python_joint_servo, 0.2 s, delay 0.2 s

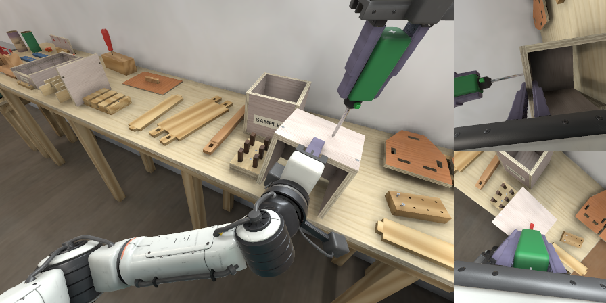R joints 129 40 -106 86 113 -95 44, 505 -231 316, 16 0 -99, 0 -100 0, 42. L joints 44 3 -75 110 -22 -66 -36, 491 -183 190, 84 -53 -15, -7 16 -98, 12. Torso joints 371. Base. Head 0 43. Camera 154 0 495, 73 0 -68, 0 -100 0
right.servo_j([2.258, 0.700, -1.852, 1.509, 1.968, -1.666, 0.771])
right.gripper.move(0.042)
left.servo_j([0.766, 0.044, -1.304, 1.918, -0.376, -1.153, -0.620])
left.gripper.move(0.012)
torso.move(0.371)
base.move(0.000, 0.000, 0.000)
head.move(0.001, 0.751)

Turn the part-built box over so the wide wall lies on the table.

right.servo_j([2.364, 1.014, -1.854, 1.690, 1.861, -1.702, 0.656])
right.gripper.move(0.032)
left.servo_j([1.113, -0.040, -1.213, 1.857, 0.240, -1.311, -1.036])
left.gripper.move(0.000)
torso.move(0.372)
head.move(0.003, 0.751)
